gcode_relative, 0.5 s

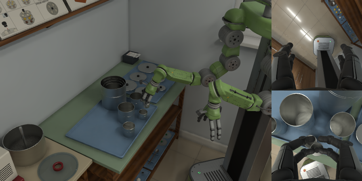R 575 -294 130, 38 -16 -91, -38 -93 0, 5, tips 19 -11 131, 18 11 131, -18 13 131, -18 -12 131. L 355 159 228, 0 0 -100, 0 -100 0, 126, tips 18 74 147, 18 -74 147, -18 -74 147, -18 74 147. Base. Camera 1014 1064 1177, -23 -80 -56, -96 27 1

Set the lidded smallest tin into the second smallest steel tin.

T1 G91 G1 X5.0 Y8.5 Z1.5 A0.0 B0.2 C3.5 S5.1
T1 M100 (middle) 0.0 -0.5 -1.1
T1 M100 (ring) 0.0 1.4 -1.0
